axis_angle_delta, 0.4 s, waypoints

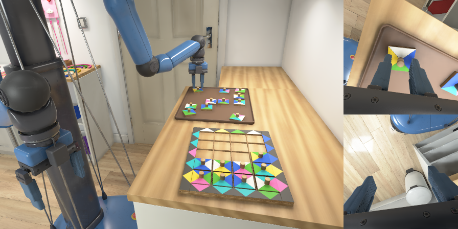R 258 -239 84, 0 0 -100, 0 100 0, 94. L 223 623 37, 0 0 -100, 86 52 0, 33. Base. Camera 672 -436 430, -46 77 -44, 87 48 -5

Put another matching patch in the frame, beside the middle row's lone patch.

right position: 0.0 0.0 -0.1
left position: 0.0 0.0 -1.2; rotation: 0.96 0.20 -0.19 0.3; gripper: 0.6
base: 0.0 0.0 0.0
